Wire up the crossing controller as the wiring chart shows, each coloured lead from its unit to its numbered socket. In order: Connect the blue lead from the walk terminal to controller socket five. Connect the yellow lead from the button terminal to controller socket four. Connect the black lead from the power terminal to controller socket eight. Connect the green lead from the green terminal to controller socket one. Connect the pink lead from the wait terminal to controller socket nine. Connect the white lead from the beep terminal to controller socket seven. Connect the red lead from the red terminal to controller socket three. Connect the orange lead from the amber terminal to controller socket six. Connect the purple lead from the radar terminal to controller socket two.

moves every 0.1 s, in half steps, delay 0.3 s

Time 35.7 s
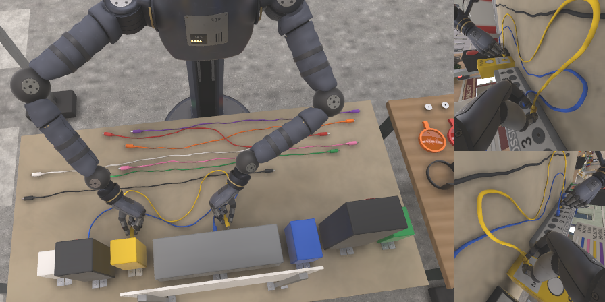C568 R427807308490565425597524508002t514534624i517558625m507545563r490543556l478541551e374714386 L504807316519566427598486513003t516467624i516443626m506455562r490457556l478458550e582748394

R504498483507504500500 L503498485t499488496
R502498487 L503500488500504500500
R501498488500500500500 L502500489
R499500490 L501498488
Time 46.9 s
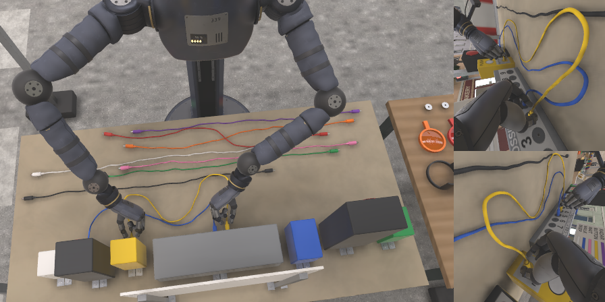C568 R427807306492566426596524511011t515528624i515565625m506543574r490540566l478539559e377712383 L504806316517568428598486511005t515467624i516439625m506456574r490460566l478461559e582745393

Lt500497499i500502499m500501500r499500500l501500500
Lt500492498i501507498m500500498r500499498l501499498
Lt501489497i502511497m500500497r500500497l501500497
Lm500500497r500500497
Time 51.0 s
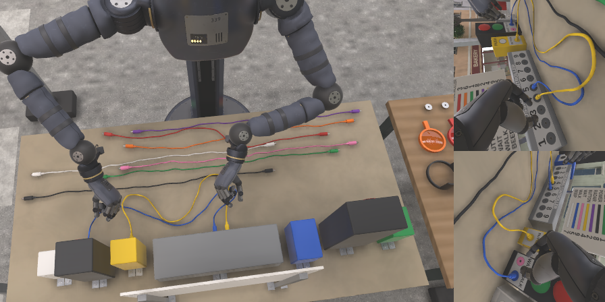C568 R407794318465566434593518469011t515528624i515565625m506543574r490540566l478539559e358713409 L511795329540560431588496548011t515471624i515435626m506457574r490460566l479461559e586759406

R407500527494536494500 L536502543494466501500
R407504524493536496500 L536504543496464502500
R410508524493536496500 L537506542499464504500
R413510521493536496500 L537510539501466506500
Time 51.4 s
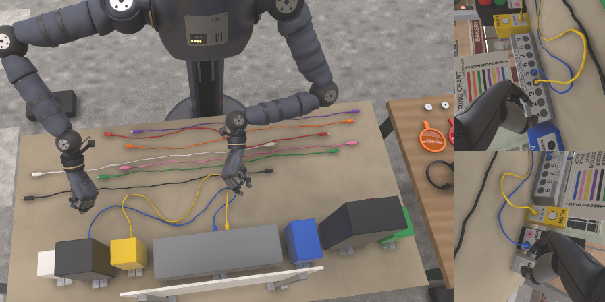C568 R384793325450567445580512442011t515528624i515565625m506543574r490540566l478539559e353712422 L520793340557556440570504571011t515471624i515435626m506457574r490460566l479461559e585765413

R415512520493536496500 L535514538501466506500e491516518
R422516520491534496500 L533514534503466507500
R427518519491534496500 L530516530504466508500
R434522516491536496500 L528520526503466509500
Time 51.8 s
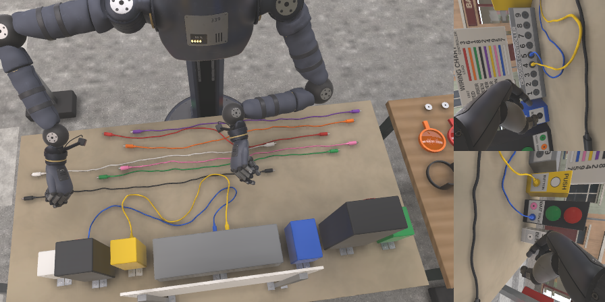C568 R363794331439567458561506421011t515528624i515565625m506543574r490540566l478539559e352711429 L529794350569558457549507587011t515471624i515435626m506457574r490460566l479461559e583770419

R442524511491536496500 L526522522503466509500
R453526509492534497500 L520524516503466507500
R462526506495532497500 L515524513499468504500e470520516
R473524504495528497500 L511522509498474503500e466524525
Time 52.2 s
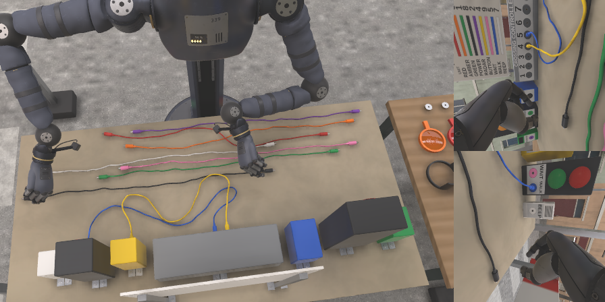C568 R346798336431566470538498408011t515528624i515565625m506543574r490540566l478539559e351712429 L536798358574563477524508597011t515471624i515435626m506457574r490460566l479461559e580774423

R483520503495524497500 L507520504498480503500e465526527
R492518502497516498500e507508476 L503518502498486503500e471520522
R498514499500510500500 L502516501499492502500e480512515
R498506499 L500510500500496500500e490506508
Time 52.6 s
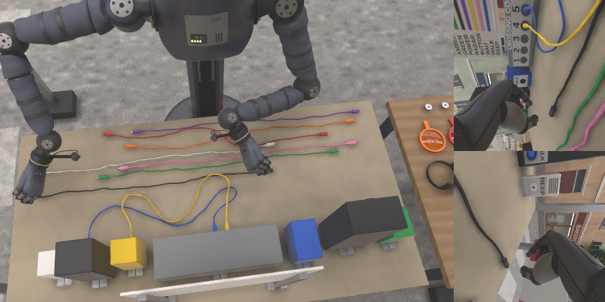C568 R337804338428567484515493401011t515528624i515565625m506543574r490540566l478539559e353715424 L540804362574567494500508600011t515471624i515435626m506457574r490460566l479461559e574778427

R502504501 Le498502503
L502498501
hold
hold
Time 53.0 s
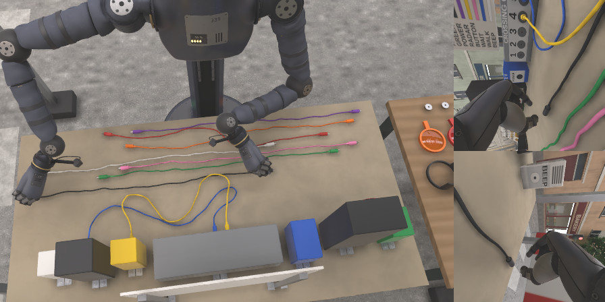C568 R336807338427568490506491401011t515528624i515565625m506543574r490540566l478539559e354716420 L540807362573568500492509599011t515471624i515435626m506457574r490460566l479461559e570781431

hold
R499506504500496500500 L502510501
R500512507500490500500 L505520503e494508520
R501520510500488500500 L507526504500498500500e487512530
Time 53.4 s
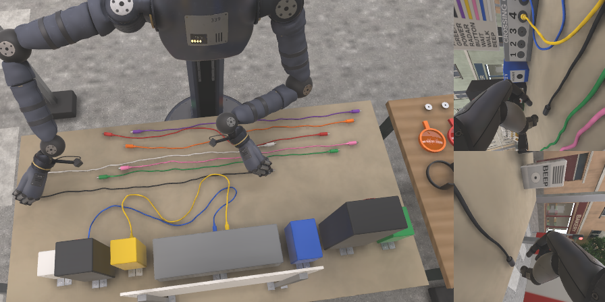C568 R336807338427568490506492401011t515528624i515565625m506543574r490540566l478539559e354716420 L540807362573568500492509599011t515471624i515435626m506457574r490460566l479461559e570781431

R501526510499488497500 L505528503e490510522
R499530504499490497500 L502528501
R500530500500496500500t500505500i500496500 L500526500t500496500i501506500
R502524501 L500520500
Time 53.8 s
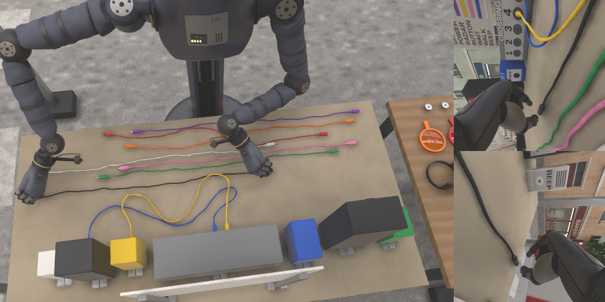C568 R336810340428568485513492401011t515528624i515565625m506543574r490540566l478539559e354717421 L541811363573568500491509599011t515471624i515435626m506457574r490460566l479461559e568783435

R502516501t500505500i501495500 L500514500t500496500i501507500
R499508502t500505500i501495500 L502508501t501496500i500507499
Rt502504500i501495500 Lt503496500i501507499
Rt502501500i500498500 Lt503500500i501503499
